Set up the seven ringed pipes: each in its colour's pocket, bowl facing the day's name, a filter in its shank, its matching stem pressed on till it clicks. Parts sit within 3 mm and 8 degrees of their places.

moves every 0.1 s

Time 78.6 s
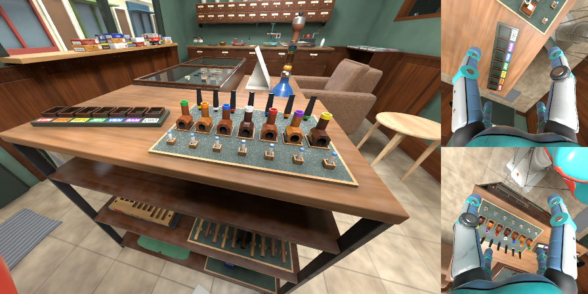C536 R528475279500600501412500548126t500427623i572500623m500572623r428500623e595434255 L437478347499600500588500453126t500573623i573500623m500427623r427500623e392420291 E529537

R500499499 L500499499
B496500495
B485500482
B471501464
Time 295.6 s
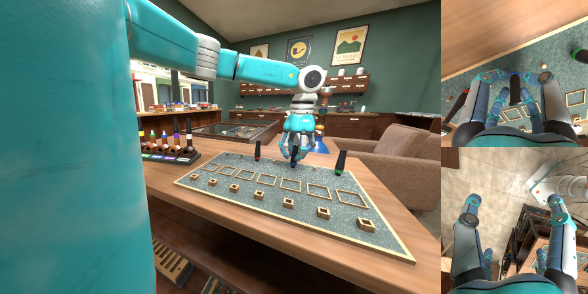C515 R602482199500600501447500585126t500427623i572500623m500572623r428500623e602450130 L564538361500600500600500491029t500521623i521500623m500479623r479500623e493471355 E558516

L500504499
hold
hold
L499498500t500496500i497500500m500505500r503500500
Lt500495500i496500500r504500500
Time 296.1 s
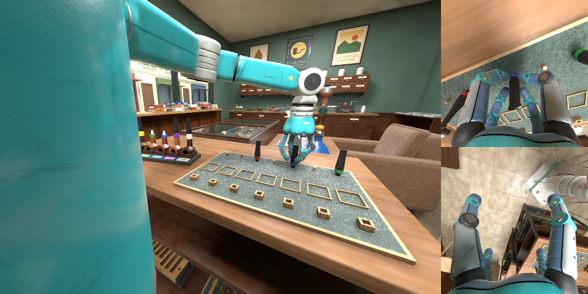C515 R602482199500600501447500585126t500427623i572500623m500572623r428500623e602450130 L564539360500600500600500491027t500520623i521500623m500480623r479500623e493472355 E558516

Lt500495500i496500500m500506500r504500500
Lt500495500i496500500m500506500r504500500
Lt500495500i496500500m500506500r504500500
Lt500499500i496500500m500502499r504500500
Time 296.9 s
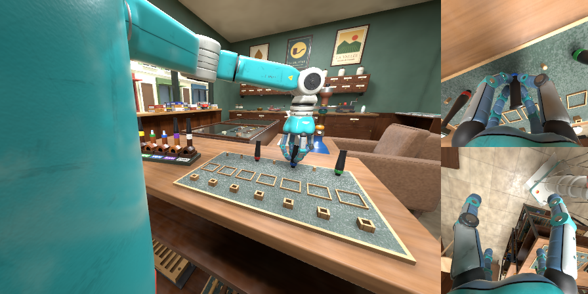C515 R602482199500600501447500585126t500427623i572500623m500572623r428500623e602450130 L564539361500600500600500491017t500516624i513500624m500485624r484500624e493472355 E558516

Lt500491496i490500494m500513494r513500494
hold
L499497499r511500495
L499488499m500512494
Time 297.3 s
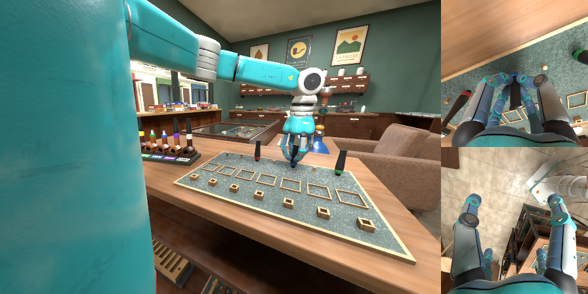C515 R602482199500600501447500585126t500427623i572500623m500572623r428500623e602450130 L564539360500600500600500491015t500514623i512500623m500486624r485500623e493472355 E558516

L498477500
L491468502500499499500
L480465505
L468467508500498500500
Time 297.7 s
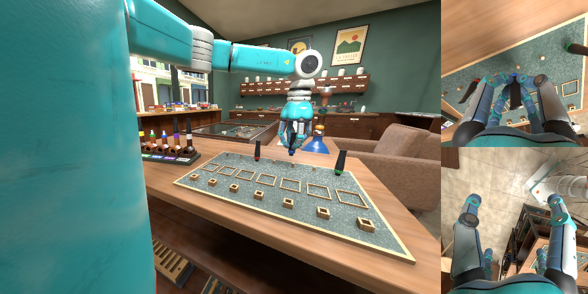C515 R602482199500600501447500585126t500427623i572500623m500572623r428500623e602450130 L560527362500600500600500492015t500514623i512500623m500486624r485500623e487466357 E558516

L459473511500497501500
L454477513500497500500
L452480513500498500500
L452483513500498500500
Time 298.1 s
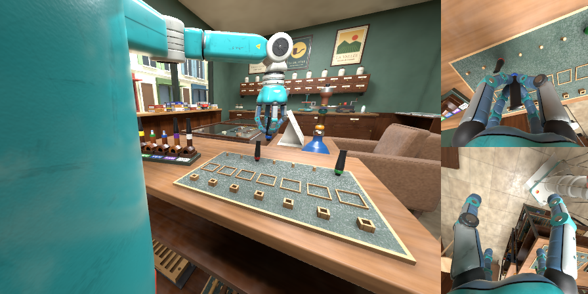C515 R602482199500600501447500585126t500427623i572500623m500572623r428500623e602450130 L541517367500600501600500496015t500514623i512500623m500486624r485500623e469460359 E558516

L452484513499498500500
L451484513499498501500
L451483514500497501500
L451483513500497500500
